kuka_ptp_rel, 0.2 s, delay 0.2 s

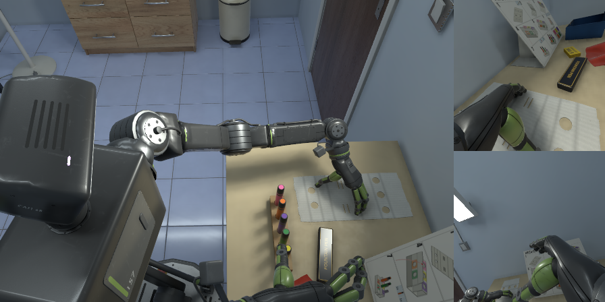R joints 57 21 -34 139 32 -86 95, 415 21 434, 27 84 -47, 94 -13 30, 96, tips 15 -12 123, 21 106 124, 4 106 125, -13 107 122, -28 104 102. L joints 36 35 -5 50 75 -79 -48, 535 372 10, -15 -34 -93, -85 53 -5, 96, tips 15 24 116, 21 -117 117, 4 -118 118, -12 -119 114, -28 -113 96. Torso joints 425. Base. Camera 326 -175 967, -14 57 -81, 98 20 -3

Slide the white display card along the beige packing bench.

R: PTP_REL {A1 -0.01, A2 0.00, A3 -0.01, A4 -0.09, A5 0.00, A6 0.07, A7 -0.04}
L: PTP_REL {A1 0.21, A2 -0.01, A3 0.00, A4 -0.72, A5 0.03, A6 0.04, A7 -0.55}
L: SET_ring({ring_x -1.1, ring_y 0.7, ring_z 0.2})
